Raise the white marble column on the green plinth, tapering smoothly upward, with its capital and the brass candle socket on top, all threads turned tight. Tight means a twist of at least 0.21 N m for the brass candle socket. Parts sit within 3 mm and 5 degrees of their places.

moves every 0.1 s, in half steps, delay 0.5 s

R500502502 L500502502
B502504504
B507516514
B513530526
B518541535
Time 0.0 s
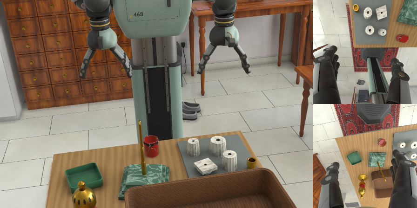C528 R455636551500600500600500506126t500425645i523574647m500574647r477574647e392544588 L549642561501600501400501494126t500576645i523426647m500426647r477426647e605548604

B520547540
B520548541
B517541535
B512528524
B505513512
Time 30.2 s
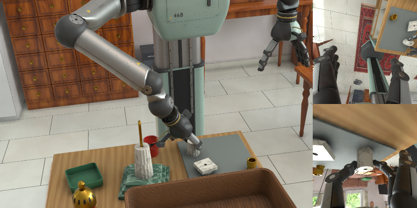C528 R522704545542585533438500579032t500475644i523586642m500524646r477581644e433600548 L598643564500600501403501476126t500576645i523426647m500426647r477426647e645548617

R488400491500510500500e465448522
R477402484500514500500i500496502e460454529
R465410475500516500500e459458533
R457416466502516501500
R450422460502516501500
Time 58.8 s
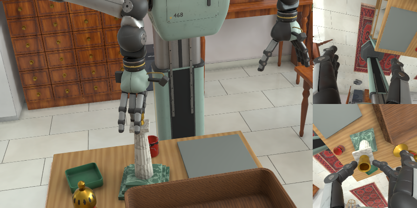C528 R481652508499600499476499403037t500471644i523590639m500527646r477590639e426567556 L598643564500600501403501476126t500576645i523426647m500426647r477426647e645548617

R499502502501398498500r500501499
R501500504501398498500
R501500504500398500500
R501500502498398499500
R499502502498398499500
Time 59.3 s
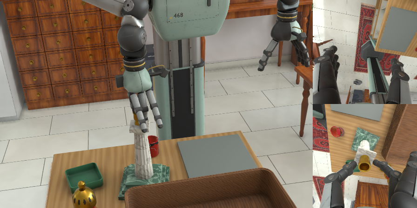C528 R481652509500600499549500413040t500470645i523602630m500528647r477601630e428562557 L598642564500600501403501476126t500576645i523426647m500426647r477426647e645548617

R499502504500398500500e514480503
R501500504500398500500
R499500504500396500500e504498499
R499502504500396500500
R498502501500398500500
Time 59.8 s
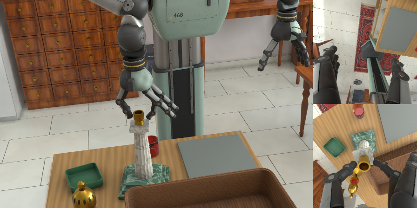C528 R482652509501600500600499491039t500471645i523602629m500528647r477602629e429559558 L598642564500600501403501476126t500576645i523426647m500426647r477426647e645548617

R499500502500398500500e503504497
R499500504501398498500
R499502504500396498500
R499502502498396499500e505498497
R499502502498396499500
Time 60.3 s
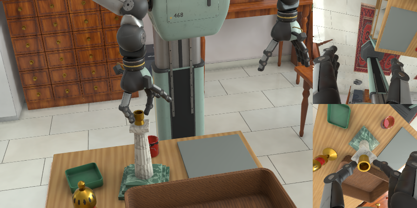C528 R481652509501600500563499578039t500471645i523602629m500528647r477602629e430557559 L598643564500600501403501476126t500576645i523426647m500426647r477426647e645548617

R500502502500396500500
R499500502500396500500e505500497
R499500502500398500500
R498502501500398500500
R499500502498398499500e502500499
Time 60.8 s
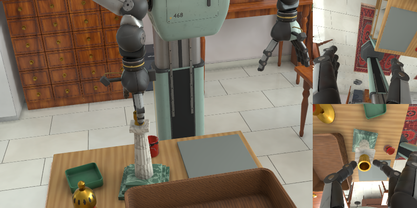C528 R481652509500600501471499596039t500471645i523602629m500528647r477602629e430557559 L598642564500600501403501476126t500576645i523426647m500426647r477426647e645548617

R499502504500398498500
R500502502500396498500e504498499
R500500500498398499500e504500499
R499500502500406500500
R500502502500426500500
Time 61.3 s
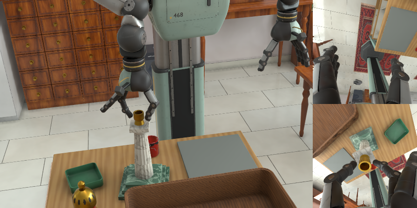C528 R481652509499600501404499528039t500471645i523602629m500528647r477602629e431556559 L598643564500600501403501476126t500576645i523426647m500426647r477426647e645548617

R501500502500444500500
R501500502500450500500e512484503
R501502502500454500500e530454512
R501502502500472500500e531452514
hold
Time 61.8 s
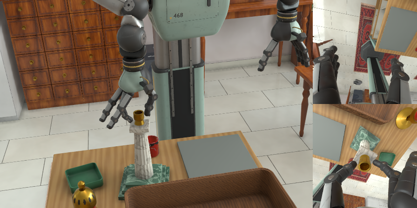C528 R481652509499600500421500439039t500471645i523602629m500528647r477602629e430557559 L598643564500600501403501476126t500576645i523426647m500426647r477426647e645548617

hold
hold
R498502501
hold
Rt500503500m500496500
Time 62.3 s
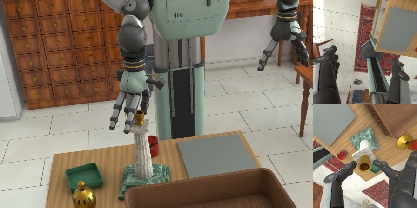C528 R481652509499600500455499411039t500471645i523602629m500528647r477602629e435549561 L598642564500600501403501476126t500576645i523426647m500426647r477426647e645548617

R499500504500502500500t500505500m500494500
R500500502500504500500e495508497
R499500502498506499500t500505500m500494500e491512496
R498502501500508500500t500505500m500494500e493512496
R498502501500510500500t500505500m500494500e495512495
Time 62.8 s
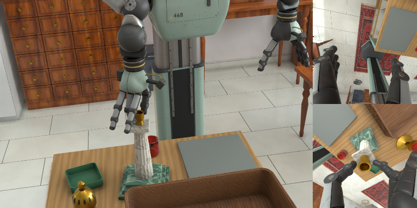C528 R481652509499600500455500411039t500471645i523602629m500528647r477602629e435549561 L598643564500600501403501476126t500576645i523426647m500426647r477426647e645548617

R499502502500528500500t500504499m500493498e492518492
R499502504500566500500t500515494i500498502m500478490r500496503
R497502503500596500500t500525488i500495505m500463479r500494505
R499502504500606500500t500528486i500492506m500459475r500494505
R499500504499606502500t500529486i500493506r500494505
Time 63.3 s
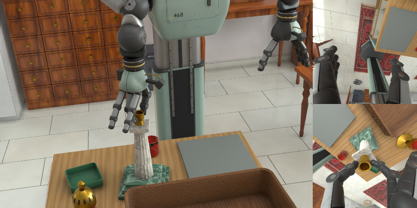C528 R481652509499600500451500413027t500476645i523602629m500521647r477602629e433552560 L598643564500600501403501476126t500576645i523426647m500426647r477426647e645548617

R499500504499606502500t500528487i500494505r500494505
R499500504500606500500i500493505r500493505e501508496
R499500504500608500500r500493504
R499500504500608500500i500496502r500493504e501506496
R499500502500606500500r500493504
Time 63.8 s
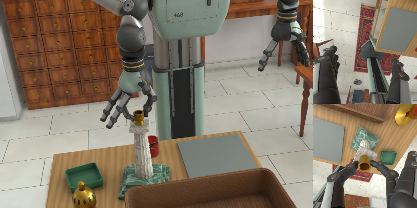C528 R481653509500600500408500461022t500478644i523597634m500518646r477598633e430557559 L598643564500600501403501476126t500576645i523426647m500426647r477426647e645548617

R499500502500606500500r500493504
R499500502500606500500r500493504
R501500502500606500500r500494503e506494500
R501500502499606502500
R501500502500608502500e505500497
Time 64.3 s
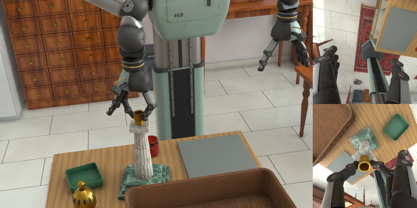C528 R481653509500600501418500557022t500478644i523585642m500518646r477588640e428561558 L598642564500600501403501476126t500576645i523426647m500426647r477426647e645548617

R500500502500608500500e502500499
R500500502500606500500
R500500502500606500500e508488502
R500500502500606500500
R502500501500606500500e505500497
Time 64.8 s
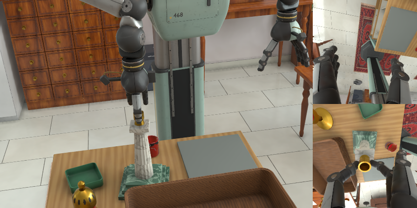C528 R481653509500600500504500600022t500479644i523584643m500518646r477579645e427563557 L598643564500600501403501476126t500576645i523426647m500426647r477426647e645548617

R500500500500606500500e506492500
R500500500499606502500
R500500500500608502500e505502497
R500500500500606500500e506494500
R500500500500606500500e506492500
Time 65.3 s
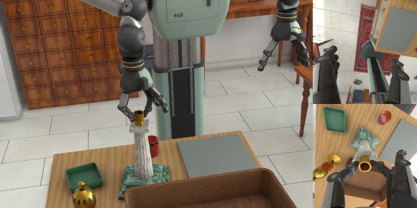C528 R481653509501600500587499549022t500479644i523584643m500518646r477578645e427563558 L598643564500600501403501476126t500576645i523426647m500426647r477426647e645548617

R498500499500606500500
R498500501500606502500e506494500
R498500501500606502500e510488501
R498500501499606502500
R498500501500608500500
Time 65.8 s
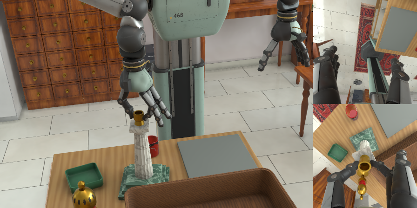C528 R481653509500600500588500453022t500479644i523584643m500518646r477578645e427563557 L598643564500600501403501476126t500576645i523426647m500426647r477426647e645548617

R498500501500586500500
R498500501500544500500
R498500501500512500500
hold
hold
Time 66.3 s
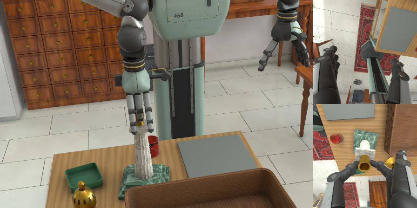C528 R481653509499600500507500400022t500479644i523584643m500518646r477578645e428563557 L598643564500600501403501476126t500576645i523426647m500426647r477426647e645548617

R498500501500496500500t500516494i500503498m500475489
R498500501500494500500t500502500i500501500m500497500
R499500502500490500500t500499500m500501500e510482501
R499500502500480500500e512476503
R499500502500446500500t500500499m500501499
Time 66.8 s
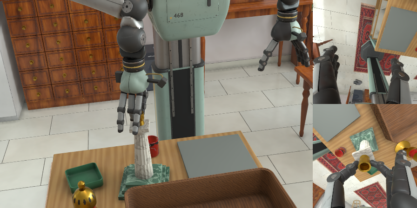C528 R481653509500600500467500406022t500479644i523584643m500518646r477578645e427566557 L598643564500600501403501476126t500576645i523426647m500426647r477426647e645548617

R500500502500412500500i500499501
R501502502500396500500t500497500i500503498m500505500r500504498e512482503
R501502502500394500500t500494500i500510493m500509500r500513493
R501500502500394500500t500493500i500514490m500507500r500516491
R499500504500394500500t500496500i500512491r500515490
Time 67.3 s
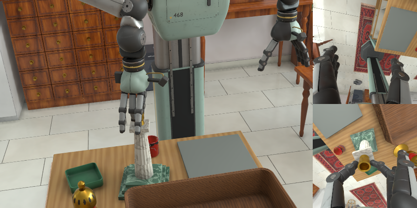C528 R481653508500600500481500402027t500476645i523584643m500520647r477578645e427563557 L598643564500600501403501476126t500576645i523426647m500426647r477426647e645548617

R499500504499394498500t500499500i500508494r500512491
R501502504500394498500t500501500r500509493e507482504
R499502504500394500500i500504497r500506495
R501500502500392500500i500509492
R501502502500394500500i500508493e503506497
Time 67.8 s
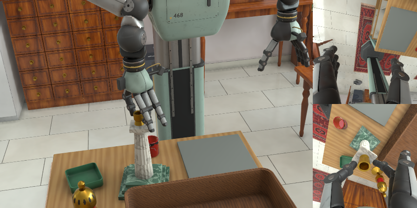C528 R481653508500600500570500429040t500470645i523592638m500528646r477591638e429560558 L598643564500600501403501476126t500576645i523426647m500426647r477426647e645548617

R499502504500394500500r500503497
R497502503500394500500r500503497
R499500502499394498500i500504496r500503497e502500499
R501500504501394498500
R499502504500392500500r500503498
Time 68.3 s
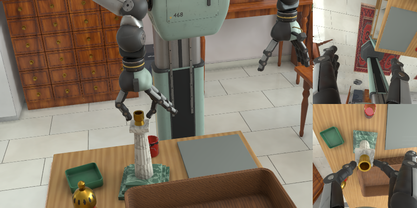C528 R481652509500600500597500522040t500470645i523598633m500528646r477600631e430556559 L598643564500600501403501476126t500576645i523426647m500426647r477426647e645548617

R499500502498394499500i500503498e505498497
R500502502500394500500r500504496
R498502501500394500500i500503497r500502498e505500497
R499500502498394499500i500501499
R499500504500394498500
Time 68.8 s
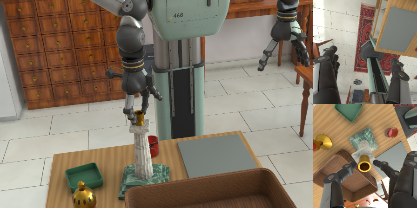C528 R481653509501600501533499594040t500470645i523600632m500528646r477599632e430558559 L598642564500600501403501476126t500576645i523426647m500426647r477426647e645548617

R499500502500392500500e505502497
R500502502498394500500
R500502502500394500500
R499500502500394500500e505498497
R499500502501394498500
